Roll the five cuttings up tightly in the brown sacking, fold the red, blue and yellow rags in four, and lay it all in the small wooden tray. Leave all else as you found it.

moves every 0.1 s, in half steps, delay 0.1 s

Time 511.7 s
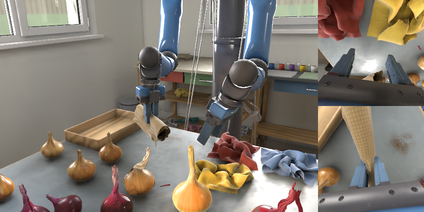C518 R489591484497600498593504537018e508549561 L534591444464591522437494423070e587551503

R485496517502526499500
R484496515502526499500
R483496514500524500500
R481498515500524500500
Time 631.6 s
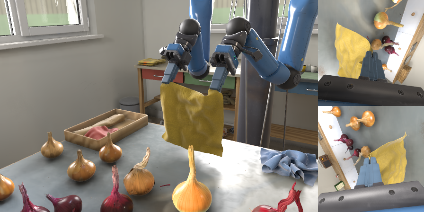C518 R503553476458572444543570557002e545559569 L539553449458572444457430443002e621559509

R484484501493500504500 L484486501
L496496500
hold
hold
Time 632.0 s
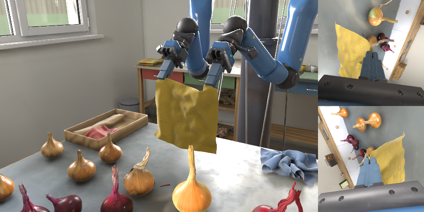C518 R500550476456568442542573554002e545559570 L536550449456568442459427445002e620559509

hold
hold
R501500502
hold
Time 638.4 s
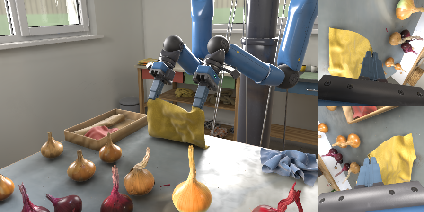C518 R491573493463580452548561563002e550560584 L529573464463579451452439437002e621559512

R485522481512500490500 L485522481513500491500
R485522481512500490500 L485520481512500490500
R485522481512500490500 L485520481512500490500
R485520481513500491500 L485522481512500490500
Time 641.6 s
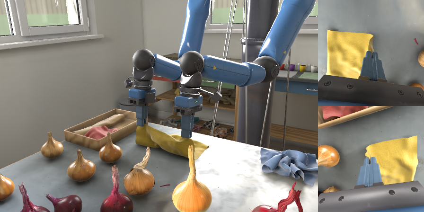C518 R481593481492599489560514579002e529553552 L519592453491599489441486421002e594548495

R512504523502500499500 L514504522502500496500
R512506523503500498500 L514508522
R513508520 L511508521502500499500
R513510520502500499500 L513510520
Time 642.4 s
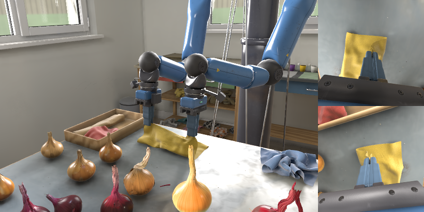C518 R487596491494600492560510579002e534556560 L525596462494599492440490420002e599552500

R513520525505500497500 L515520524507502496500
R513520525505500497500 L515520524505500497500
R514520522504500495500 L514518522505500497500
R512518518504500495500 L512518518505500497500
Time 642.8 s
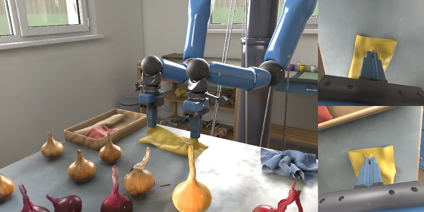C518 R490601497497600496560505580002e536558563 L528601468496600496440495420002e602553502

R510516515505500497500 L510518515504500495500
R509516513505500497500 L509516513502500496500
R509514511503500498500 L508514509503500498500
R505510508502500499500 L506510506503500498500
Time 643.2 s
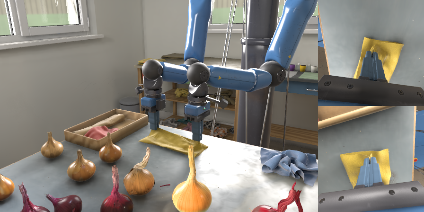C518 R492605500500600499560501580002e537558565 L530605471499600499439498420002e604554503

hold
R500500500
hold
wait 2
L501498497500514500500
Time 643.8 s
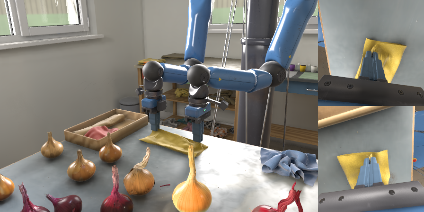C518 R493606501500600500560500580002e538558566 L531605471500600500439500420002e604554503

R502500503500502500500 L501496494500528500500
L503496493500534500500
R502502503500502500500 L503498493500534500500
R502502503 L503500493500534500500
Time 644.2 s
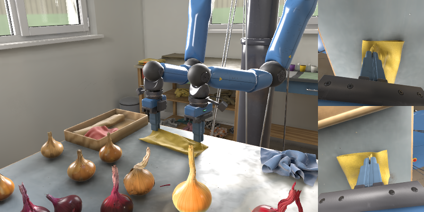C518 R493606501500600500561500579002e538558566 L531605470500600500424500435002e604554503

R503502505500502500500 L502500492500534500500
R503502505500504500500 L502498492500534500500
R502502503 L503498493500532500500
R502502503502502499500 L501500494500532500500
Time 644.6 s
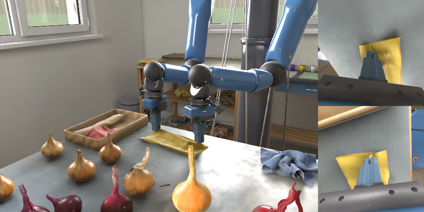C518 R494606502500600500563500578002e539559567 L532605468500600500410500457002e604554502

R502504503 L501502494500534500500
R502504503500502500500 L503504493500534500500
R502504503 L503504493500534500500
R502506503500502500500 L503506493500534500500
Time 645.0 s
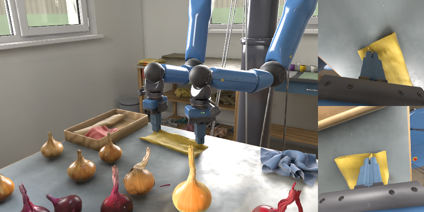C518 R494607502500600500564500577002e539559567 L532606467500600500402500481002e604554502

R503506505500504500500 L503508493500532500500
R503506505 L503508493500532500500
R500506504 L503508493498532501500
R498504504501502502500 L502504496497520499500
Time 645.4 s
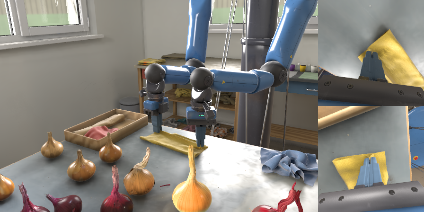C518 R495609503500600500565500576002e540559569 L532607466499600501400499507002e604554501

R498500504 L503502498
hold
hold
R497504502 L502506499
R499506503 L500510500
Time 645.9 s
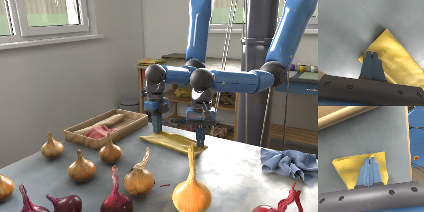C518 R495609503500600499566500575002e540559569 L532608466499600500401499513002e604554501

R499506503 L498510501
R498504504500500500510 L498508501499500498510
R500502504500500500506 L500504500500500500506
R502500506501500502510 L502502499500498500510
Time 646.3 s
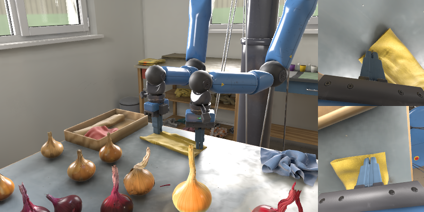C518 R495610503500600499566500575002e540559569 L531610466500600500401500513002e603554501

R502500506
R503500505502500499511 L502500499500500500506
R505500504
R505498504500500500508
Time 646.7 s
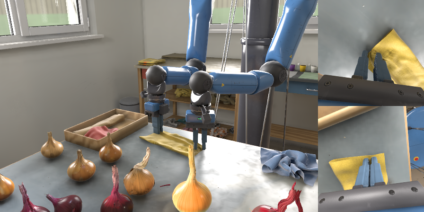C518 R496610504500600500566500575011e541559570 L532610466499600500401499513018e604554501

R502496503 L501498502
R501496502 L501496502
R501494502 L502494499
R501492502500500500504 L502490499500498500504
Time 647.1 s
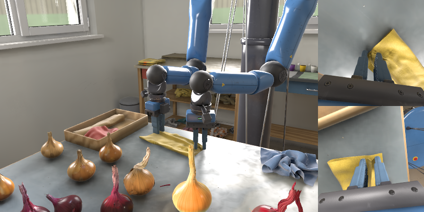C518 R496610505500600500566500575019e541559570 L532610466499600500401499513018e604554501

R502486499500506500500 L502484499500494500500
R501480497500512500503 L502478499500490500505
R501476494500514500500 L503470498500488500500
R502474492500516500504 L504466495500488500500
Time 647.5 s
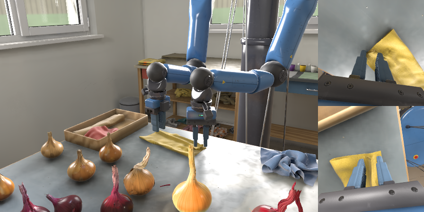C518 R496607505500600500569500572026e541559570 L532606466499600500400499508023e604554501

R502474489500516500500 L507468496499488498500
R501480487500514500500 L507474496500488500500
R503490491500516500500 L507482496499488503500
R503496493500520500503 L508488495499488503500
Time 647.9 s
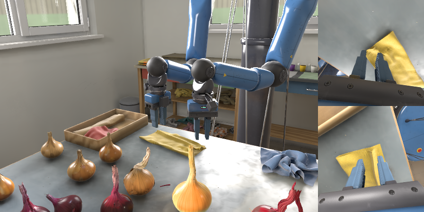C518 R497602503500600500577500564030e540559568 L533599465499600500400499499023e604554501

R501498494500520500500 L507492496499488503500
R503498493500520500500 L507492496498488504500
R503500493500520500500 L508492495498486504500
R503500493500520500503 L512492492498486504503
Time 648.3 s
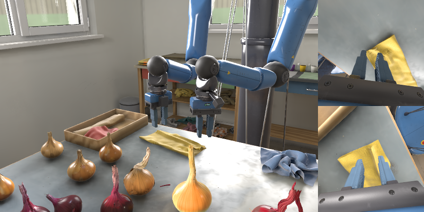C518 R497601501500600500586500551033e539559567 L535597463497600499401497490023e606554501

R505498492500520500500 L513492491498488504500
R505498492500518500500 L512492492499488503500
R502498496500510500500 L507496496
hold
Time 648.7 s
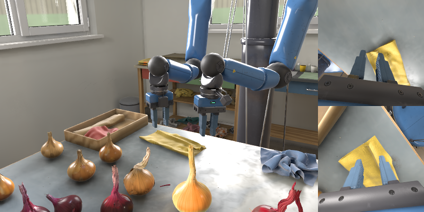C518 R498601499500600500593500537036e539558566 L538595462494600497402494479026e609555502

hold
hold
hold
hold
R502500496500510500503 L508496495498494501500
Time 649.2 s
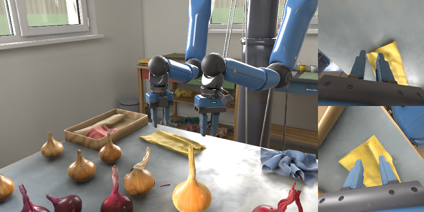C518 R498601499500600500593500536036e539558566 L538596462494600497402494479026e609555502

R505500492500518500500 L515492490498488504500
R505498492500520500500 L518492491498486504500
R505498492500520500505 L518494488498488504500
R506498491500520500500 L520494487498488504500
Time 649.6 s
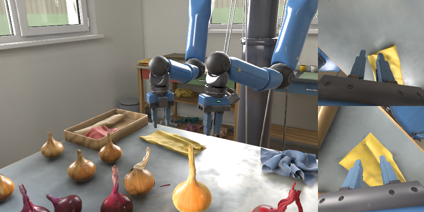C518 R499601498500600500597500524041e539558565 L541594460492600495405491471026e611556502

R505498490500520500500 L522494486498486504500
R505498490500520500500 L522492486498486504500
R506498491500520500504 L522492486498488504500
R506500491500518500500 L525494487499488503500
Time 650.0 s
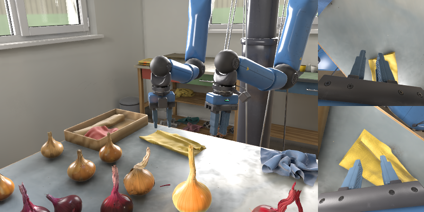C518 R500601496500600500600500509046e539558564 L546593457490599492409488462026e615557503

R508500490499520498500 L527494483499488503500
R507498488499520498500 L527494483497488502500
R507498488500520500503 L528496484497486502500
R507500488500520500500 L529496482498486504500
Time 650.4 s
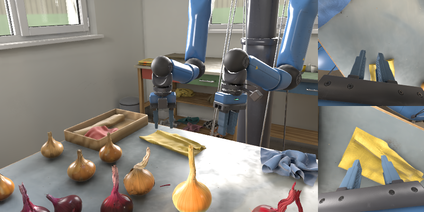C518 R502600493500600500600500493049e538558563 L552592453488599490413485453026e619558504

R507500488500520500500 L530494480498488504500
R510498489500520500500 L531494482498488504500
R510498489500518500503 L533496481498486504500
R509498487500518500500 L535496480499486503500
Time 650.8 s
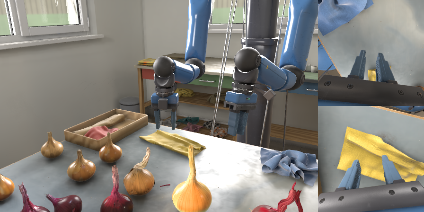C518 R503600491500600500597500478052e538557561 L558590449486598487419481445026e623559506

R509498487500520500500 L534496478499488503500
R509500487500520500500 L534496478498488504500
R509500487500520500504 L534496478498488504500
R510500486500520500500 L536498479498488504500
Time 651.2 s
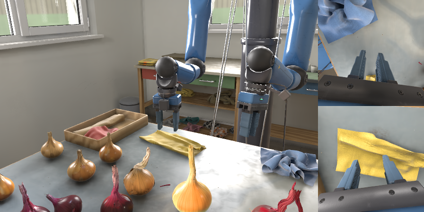C518 R505600488500600500593500463056e538557559 L566590444485598485425479437026e626560508

R510498486500520500500 L540498477497486502500
R510498486500520500500 L540498477497486502500
R510500486500520500503 L539496475498488504503
R510500486500520500500 L540498474498488504500
